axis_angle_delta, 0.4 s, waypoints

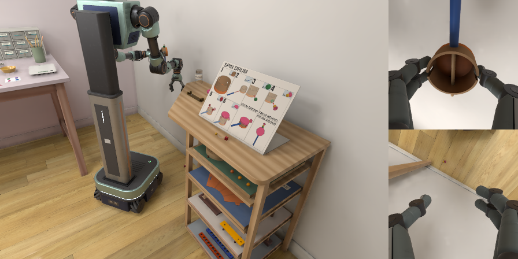R 481 -234 796, -1 0 -100, 2 100 0, 69, tips 0 -44 146, 12 43 147, -12 42 146. L 650 -31 1054, 50 -86 10, 86 50 8, 65, tips 0 42 146, 12 -40 147, -12 -41 147. Base. Camera -1233 -987 1544, 81 28 -52, 34 -94 3

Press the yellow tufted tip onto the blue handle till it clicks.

right position: 0.0 0.0 -10.0; gripper: 7.0; thumb: 0.0 0.0 0.0; index: 0.0 0.0 0.0; middle: 0.0 0.0 0.0
left position: 0.0 0.0 -10.1; gripper: 4.9; thumb: 0.0 -2.0 -0.3; index: 0.0 1.4 -0.1; middle: 0.0 1.5 -0.2
base: 0.0 0.0 0.0
